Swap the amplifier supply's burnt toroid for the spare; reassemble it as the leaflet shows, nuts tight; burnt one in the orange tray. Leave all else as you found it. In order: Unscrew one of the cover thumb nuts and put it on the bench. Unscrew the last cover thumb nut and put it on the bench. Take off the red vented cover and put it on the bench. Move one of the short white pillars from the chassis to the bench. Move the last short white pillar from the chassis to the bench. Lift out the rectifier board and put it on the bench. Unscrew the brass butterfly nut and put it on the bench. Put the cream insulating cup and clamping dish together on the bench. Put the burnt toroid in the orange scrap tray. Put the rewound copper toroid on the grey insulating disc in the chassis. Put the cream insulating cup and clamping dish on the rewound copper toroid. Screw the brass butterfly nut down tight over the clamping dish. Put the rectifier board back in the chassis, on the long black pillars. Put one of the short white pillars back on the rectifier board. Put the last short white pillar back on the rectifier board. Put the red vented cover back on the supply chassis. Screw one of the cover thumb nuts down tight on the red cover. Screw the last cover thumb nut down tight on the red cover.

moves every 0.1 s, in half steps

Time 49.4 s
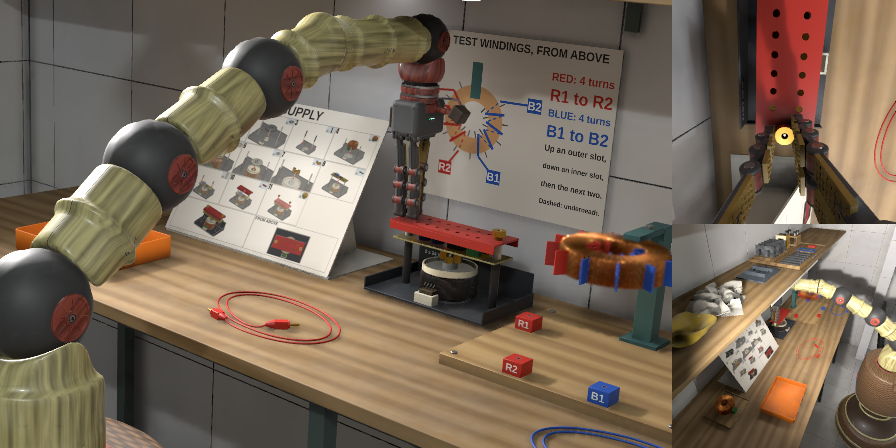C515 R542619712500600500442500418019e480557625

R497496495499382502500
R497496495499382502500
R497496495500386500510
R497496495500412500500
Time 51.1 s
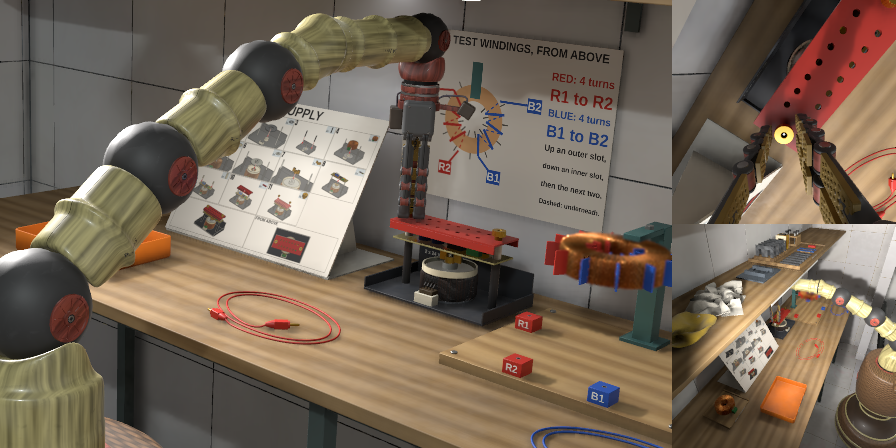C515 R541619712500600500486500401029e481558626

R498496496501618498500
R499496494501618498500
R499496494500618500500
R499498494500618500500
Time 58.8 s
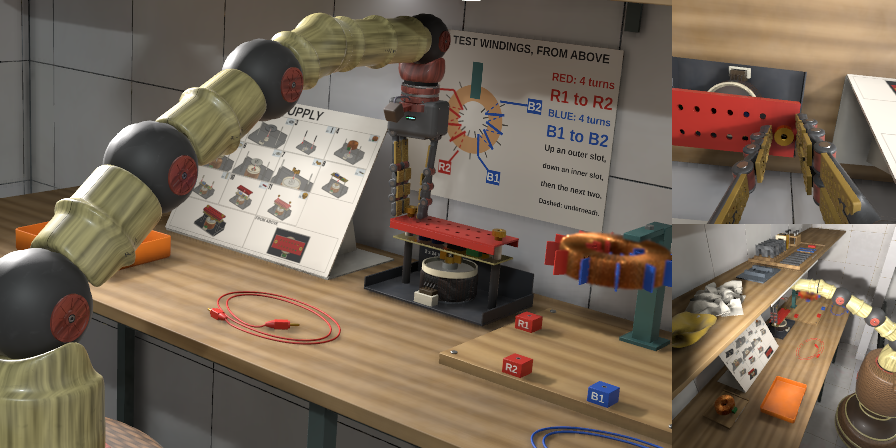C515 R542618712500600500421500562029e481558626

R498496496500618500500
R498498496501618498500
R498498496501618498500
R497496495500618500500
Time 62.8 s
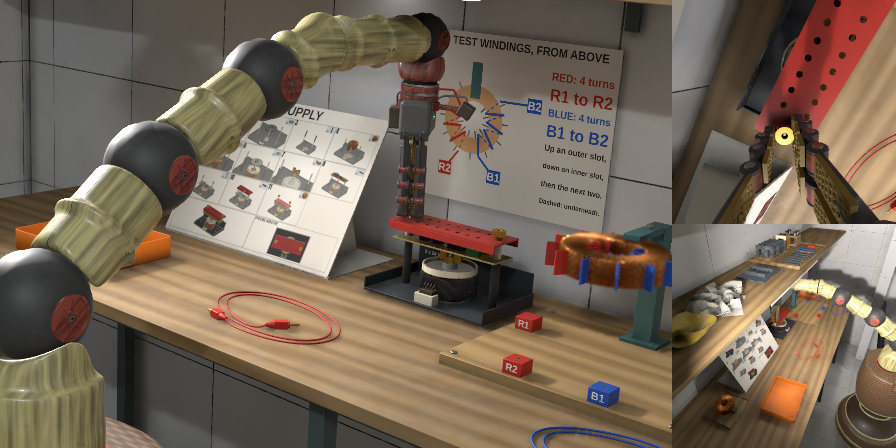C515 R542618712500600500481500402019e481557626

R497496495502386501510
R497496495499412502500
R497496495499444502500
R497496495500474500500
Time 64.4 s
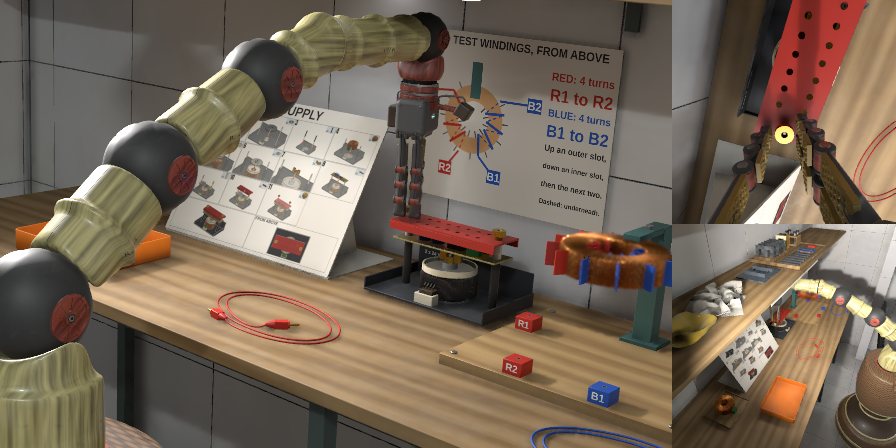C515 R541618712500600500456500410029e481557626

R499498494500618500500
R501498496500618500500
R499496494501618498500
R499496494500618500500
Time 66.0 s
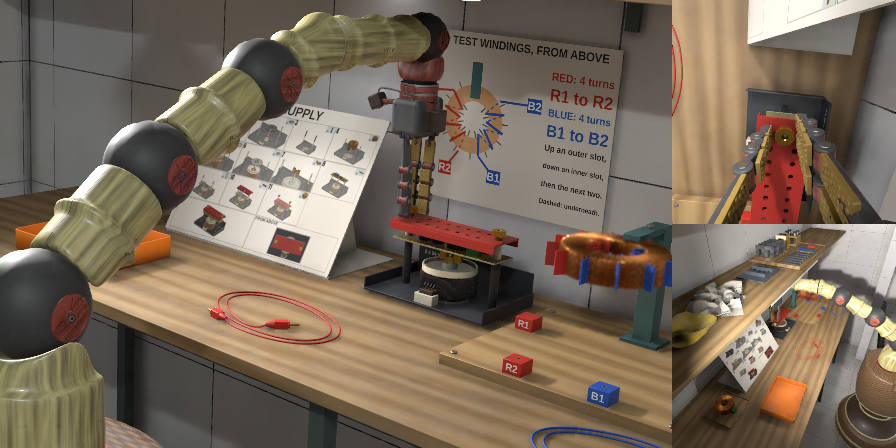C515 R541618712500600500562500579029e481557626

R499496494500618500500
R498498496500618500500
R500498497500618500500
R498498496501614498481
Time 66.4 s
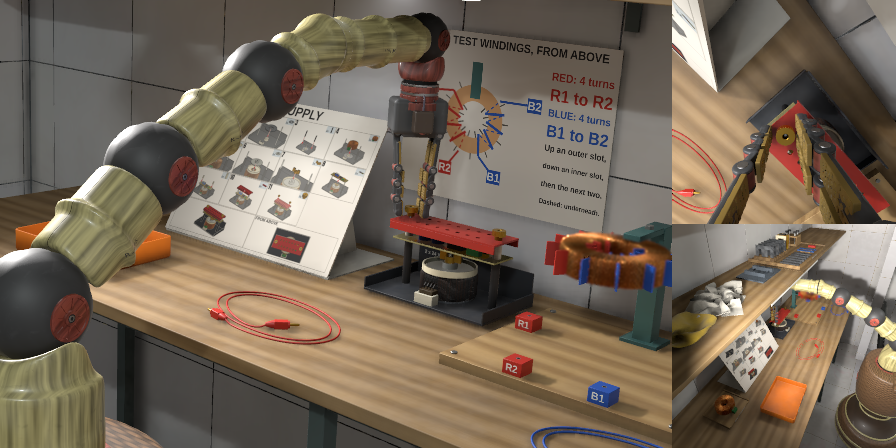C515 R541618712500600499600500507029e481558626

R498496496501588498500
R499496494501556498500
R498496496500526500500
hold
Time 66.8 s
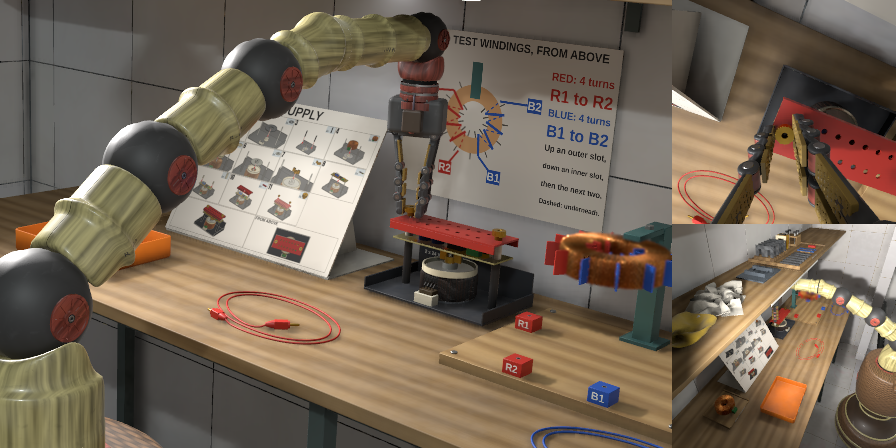C515 R541618712500600500596500471020e481557626

R498498496
hold
hold
hold
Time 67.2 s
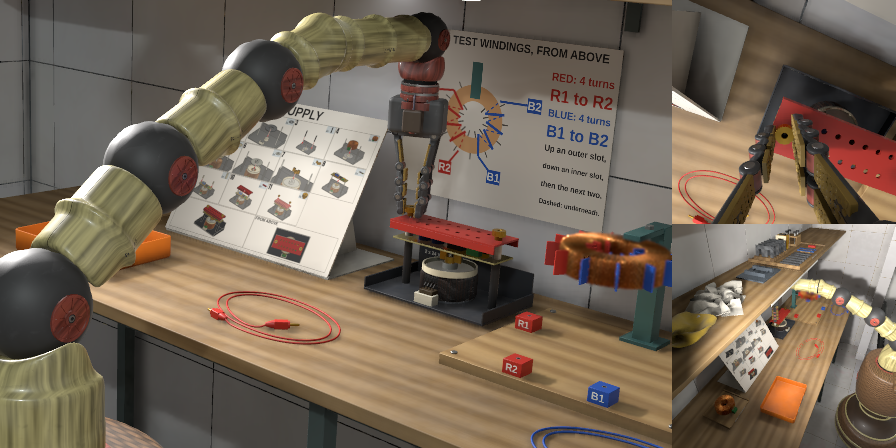C515 R541618712500600500596500472019e481558626

R498496496502454501500
R498494496502408501500
R497494495502384501500
R497492495502382501500
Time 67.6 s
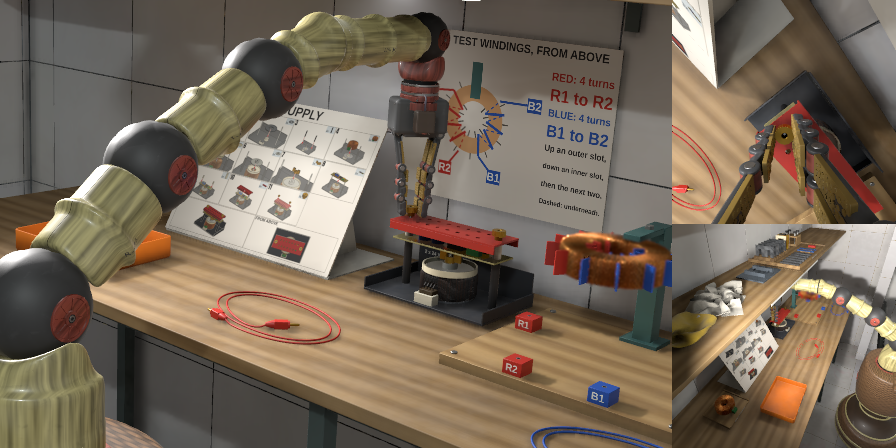C515 R541618712500600500598500522019e481557626

R497492495502380501500
R497492495500380500500
R497492495500382500500
R497492495499382502500
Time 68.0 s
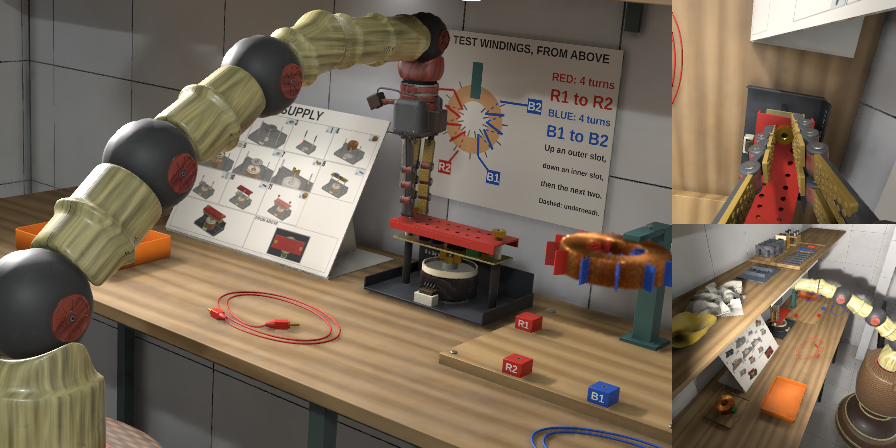C515 R542618712501600500539499592019e480556625

R498492496500380503500
R497492495500380503500
R497492495499382502500
R497492495500382500500
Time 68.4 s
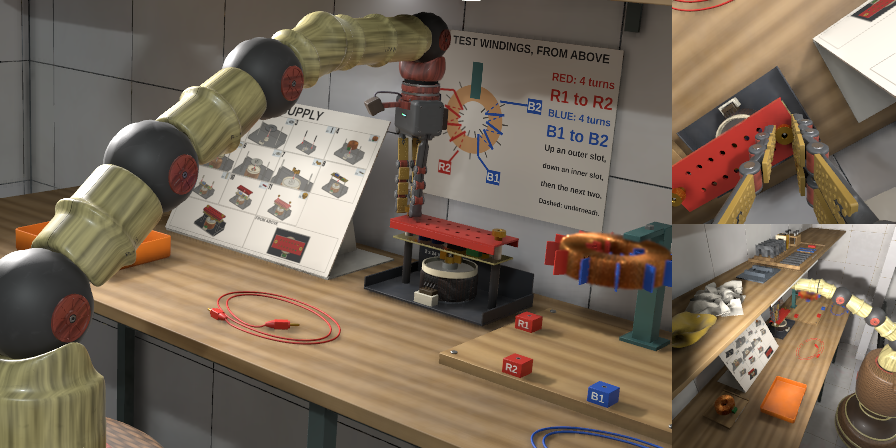C515 R542618712500600500458500591019e481557625

R497492495500382500500
R497492495500382500500
R497492495499382502500
R497492495499382502500
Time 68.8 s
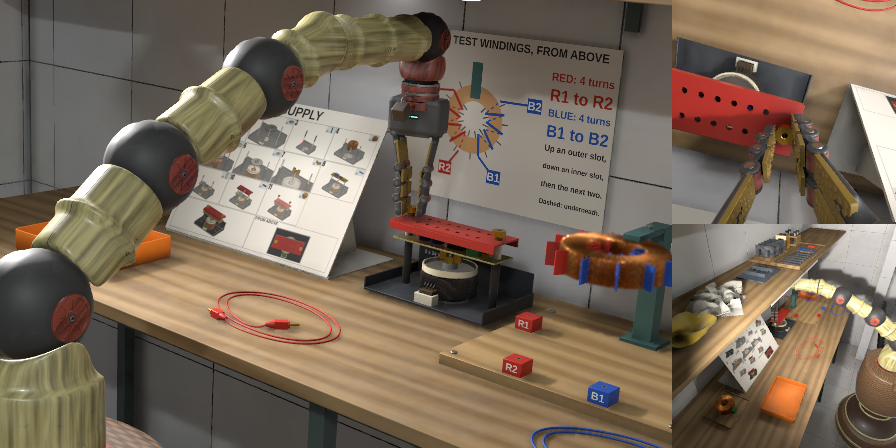C515 R542618712500600500404500529019e481557625

R497492495499380502500
R497492495500380500500
R497492495500382500500
R497492495499382502500
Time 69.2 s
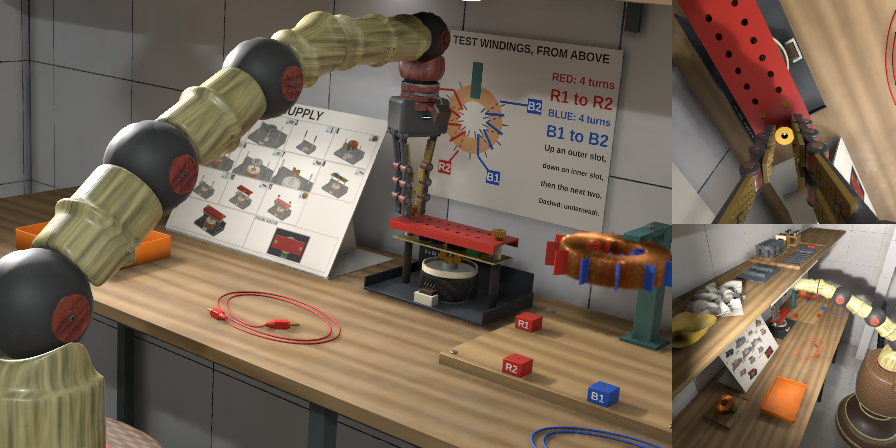C515 R542618712500600500414500449019e481557626

R497492495499382502500
R497492495500382500500
R497492495502382501500
R498498496500382503500
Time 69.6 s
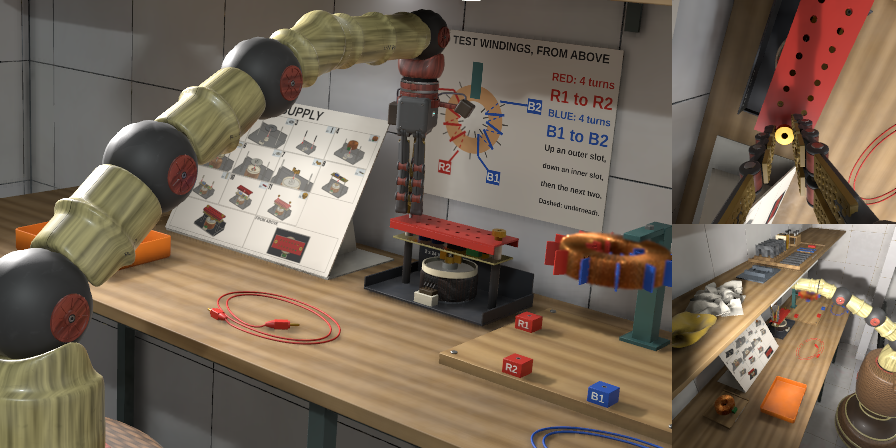C515 R541617712500600500481500402019e480557626

R498500496499382502500
R498500496500386500500
R497496495501412498500
R497494495502444501500
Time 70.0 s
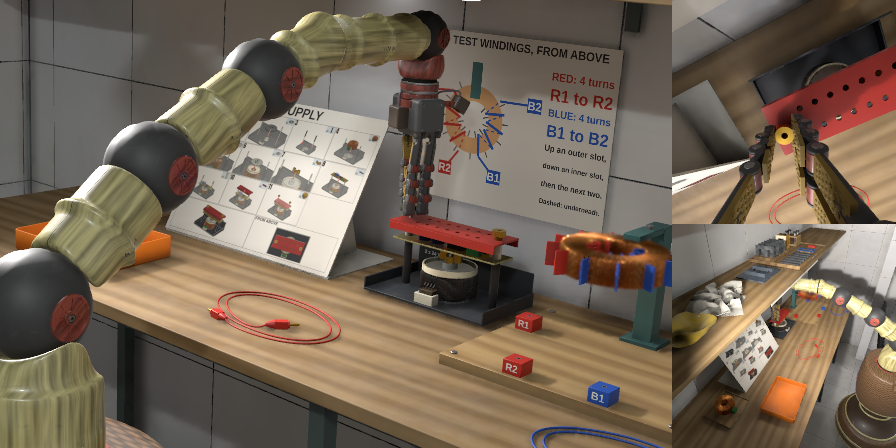C515 R541617712501600500549500413019e481558626

R498496496500472500500
hold
hold
hold
R499490494
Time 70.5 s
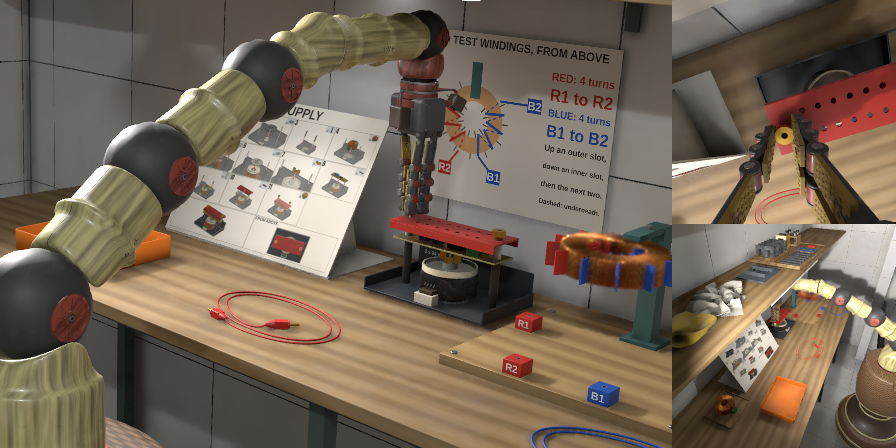C515 R541617712501600500555499417019e481558626

R499482494
R499468494
R498462493
R498466493
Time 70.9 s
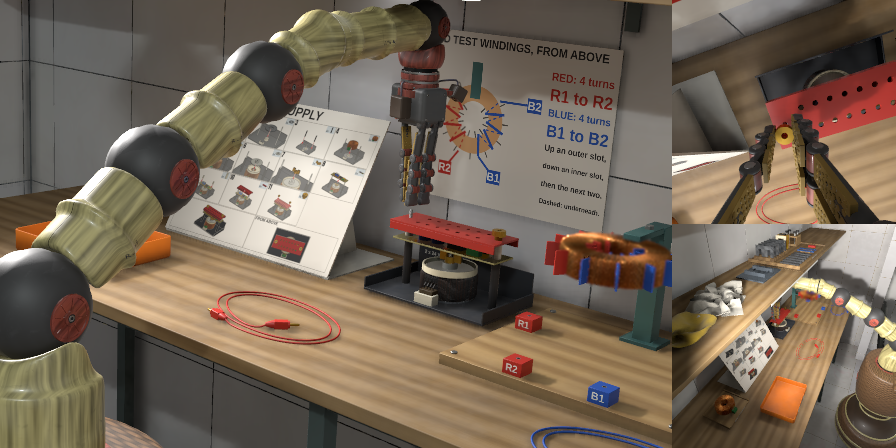C515 R541612712501600500555500417019e481558627

R497476495502502501500
R491490498500514500500
R483498502500530500500
R467504507500558500500
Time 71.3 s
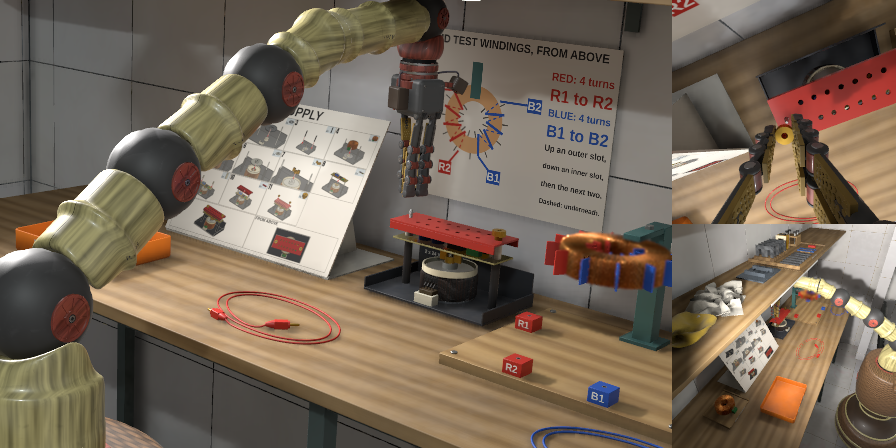C515 R540610713500600500547500412019e481559627

R451510507500582500500
R439520502500600500500
R435532494501610498500
R442540477501614498500
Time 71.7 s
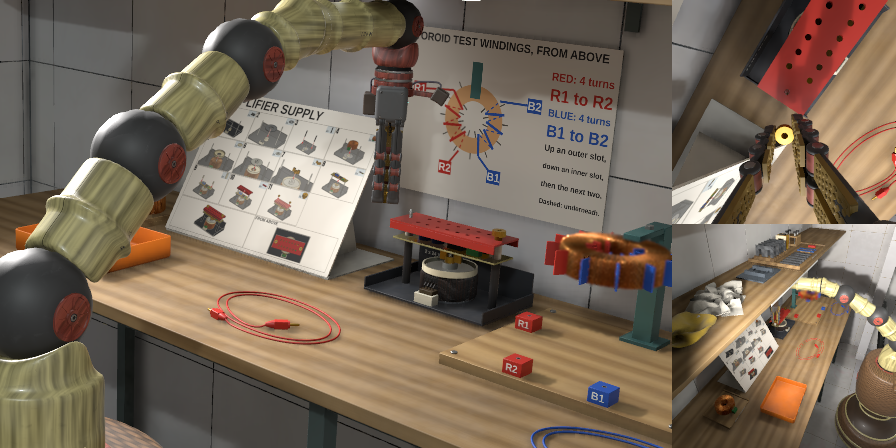C515 R529615714500600500482500402019e473550624

R450544460500614500500
R464544446502614501500
R476546437502614501500
R485544432500614500500
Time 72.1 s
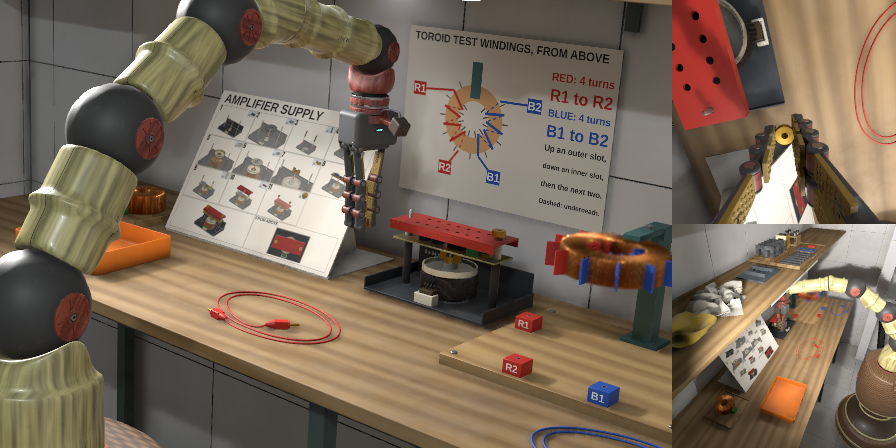C515 R521625705500600501417501445019e466538615

R491542431499614502500
R497542431499614502500
R501546432500614500500
R506548435500606500500
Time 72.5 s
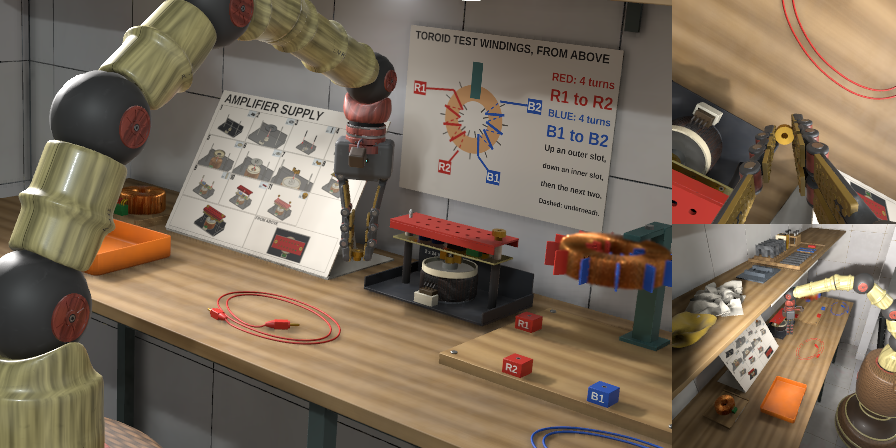C515 R520635692500600500403500522019e464532607

R507548444500594500500
R504552460499566502500
R502554476500538500521
R502546488500516500500
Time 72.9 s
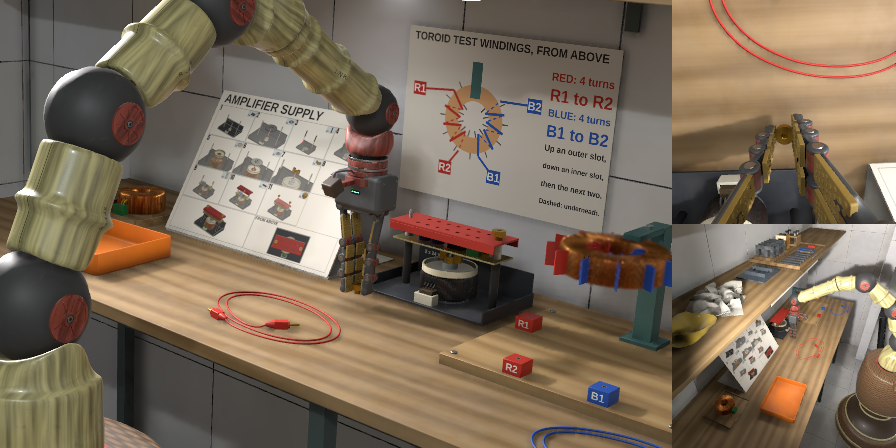C515 R521646683500600500425500566019e465532605

R499530494
hold
R500500497
R500498497500500500500
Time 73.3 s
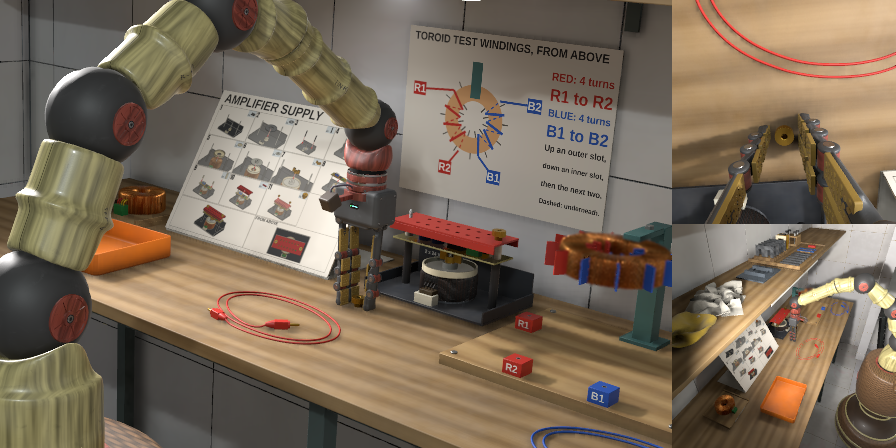C515 R521650683500600500426500568038e466533605

hold
hold
hold
R500490497
R500478497
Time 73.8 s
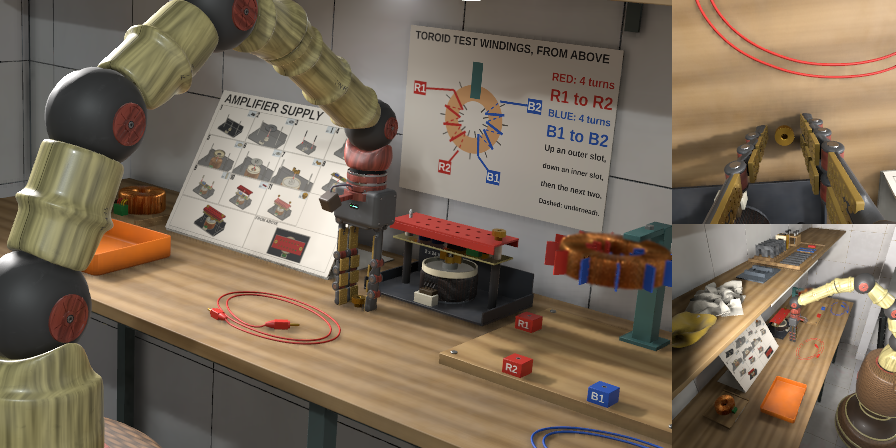C515 R521650683500600500427500568040e466533605

R501460498
R501450498
R500454497
R501468496500502500500
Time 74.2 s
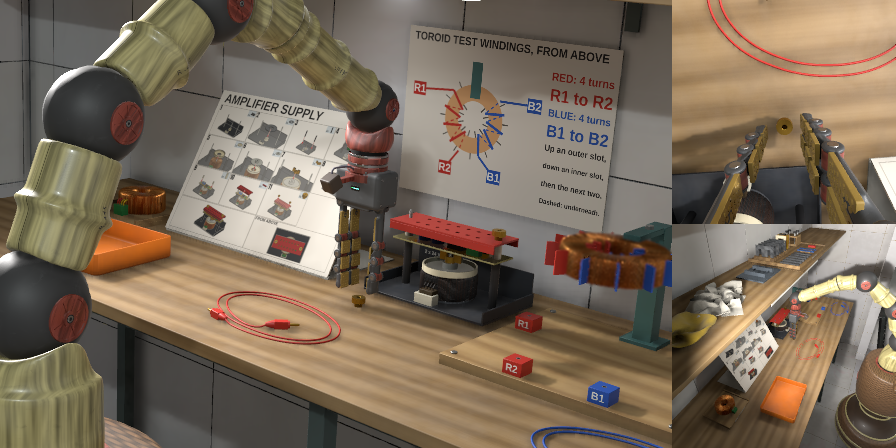C515 R521642683500600500427500568040e465531603

R506480489500510500500
R513488480500520500500
R523488465500536500500
R533486449500550500500
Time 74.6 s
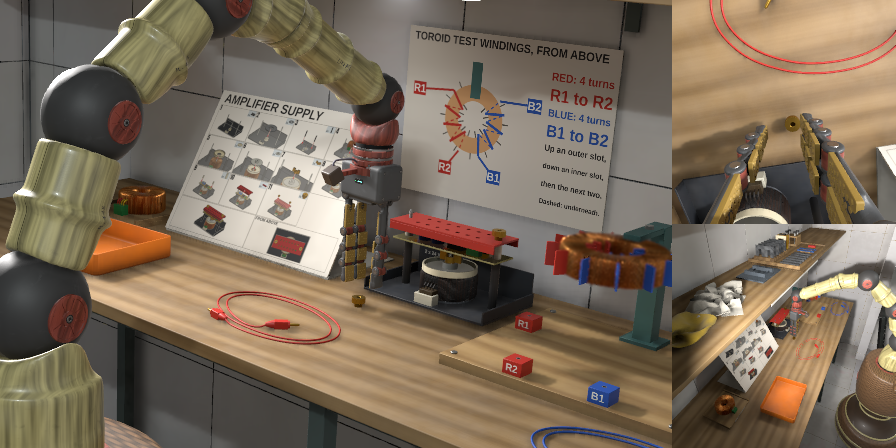C515 R523639679500600500437500577040e465529601

R547482435500568500500
R556478424500582500500
R566476417500594500500
R573470415500600500500
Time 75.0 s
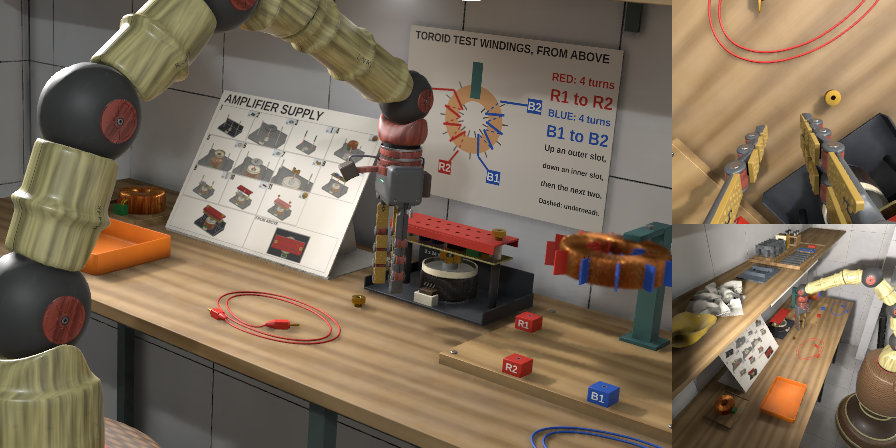C515 R534636665500600501487499599040e468526593

R582466420498602499500
R589462428497602500500
R597458447497602500500
R599454472498600499500
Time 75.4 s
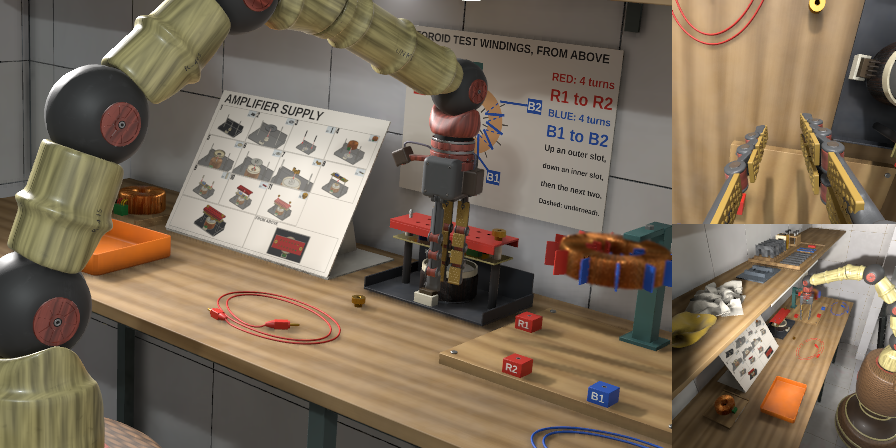C515 R552628651499600500556500583040e475527587

R594452514498598499500
R581452552498598499500
R560456582498598499500
R541460597500596497500
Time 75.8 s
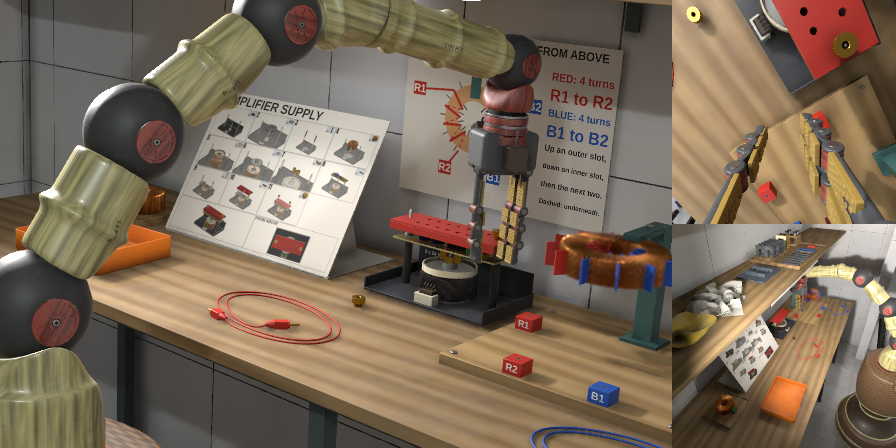C515 R569620656499600500594501535040e487537595

R523466590500584497500
R510470580500572497500
R505478571501562498500
R502482565501556498500
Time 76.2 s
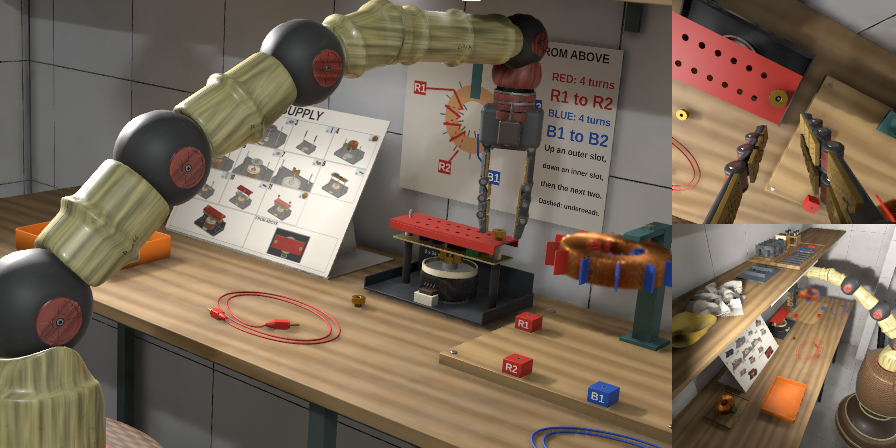C515 R574614675500600500596500473040e494550606

R501490550501542498500
R498496534501528498500
R495496516501514498500
hold
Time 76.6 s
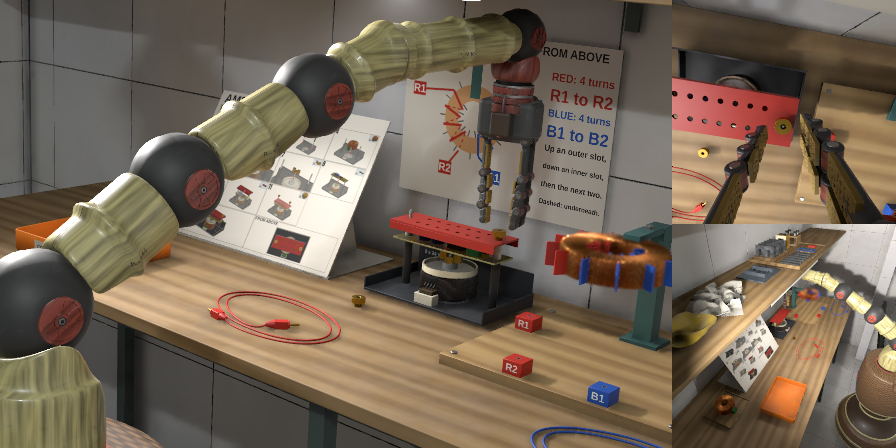C515 R575613683500600500587500451040e498560613

hold
hold
R498508499
R498516499502500501500
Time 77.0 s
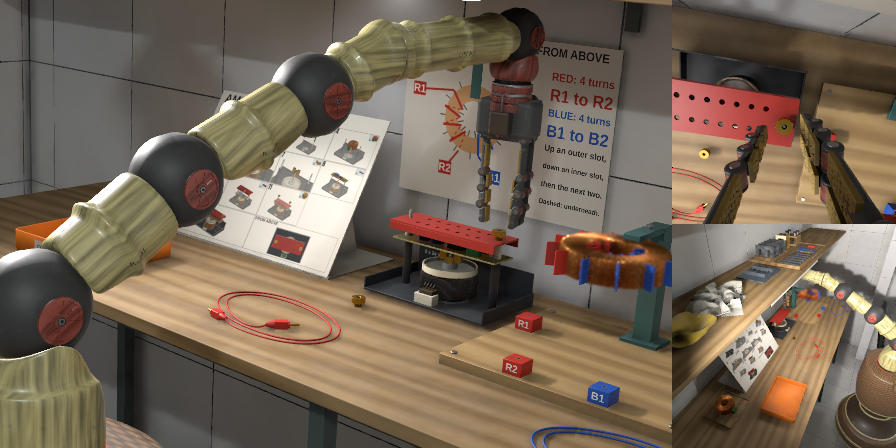C515 R575613683500600500587500451040e498560613

R497522497
R495522496500500500470
R495520496
R496514499
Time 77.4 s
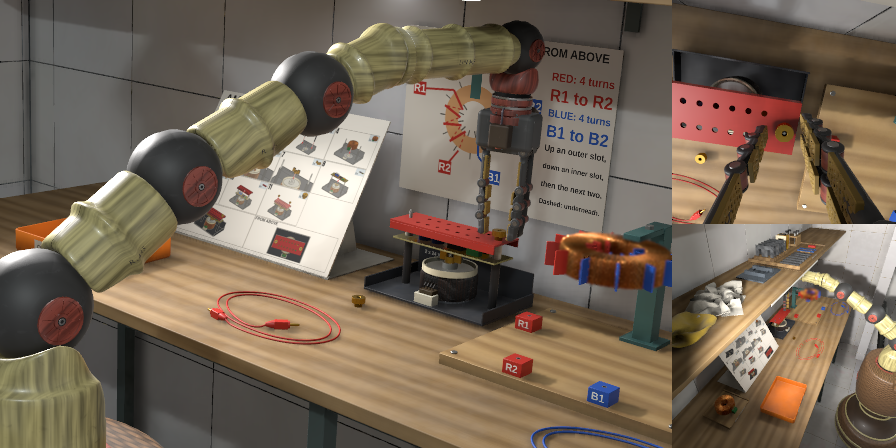C515 R575618683500600500587500451040e497559612

R497506497
hold
hold
hold
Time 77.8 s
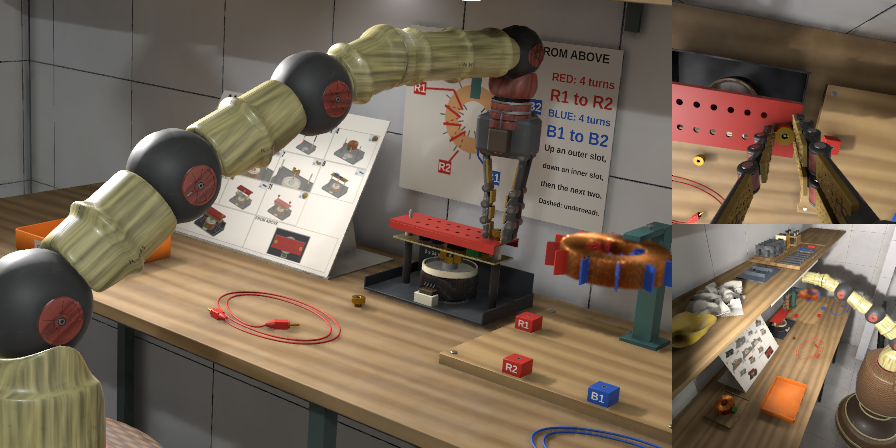C515 R575619683500600500587500451020e497559612

hold
hold
hold
hold
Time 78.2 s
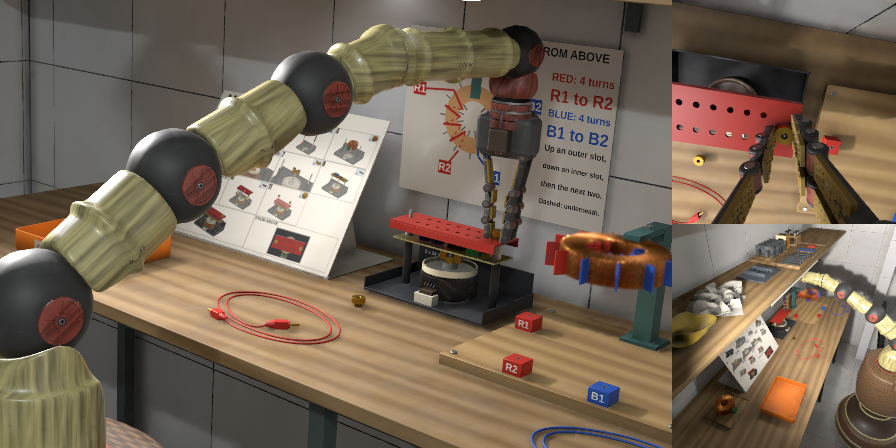C515 R575619683500600500587500451019e497559612

R494496498
hold
hold
R494496498500454500500
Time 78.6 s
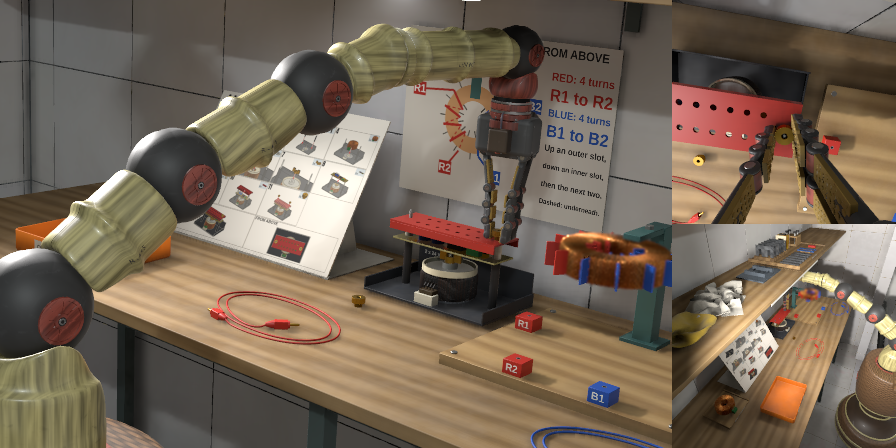C515 R575619683500600500587500451019e497559612

R494496498500406500500
R494496498500382500500
R494496498502380501500
R494496498502380501500
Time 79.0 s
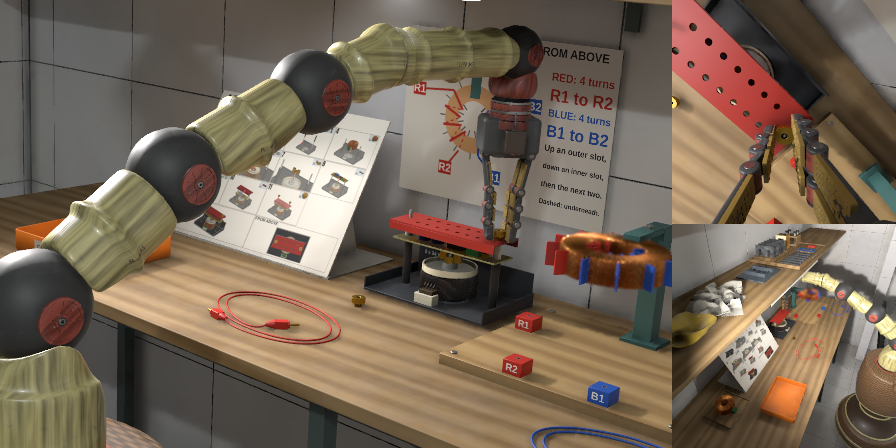C515 R575619683500600500598500521019e497559612

R494496498502380501500
R494496498502382501500
R494496498500382500500
R494496498500380500500
